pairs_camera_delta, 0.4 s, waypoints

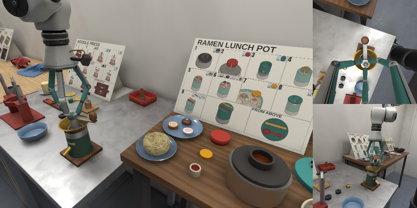R -256 29 551, -2 89 45, -74 29 -60, 20, tips 0 -15 199, 15 9 199, -14 9 199. Camera 441, 0 -88 -47

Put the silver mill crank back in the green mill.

position x=+0 y=+3 z=+1 rotation rx=-0.1 ry=+0.3 rz=-0.5 grip=-15 thumb thumb_x=+1 thumb_y=+17 thumb_z=-6 index index_x=-26 index_y=-15 index_z=-12 middle middle_x=+23 middle_y=-14 middle_z=-10
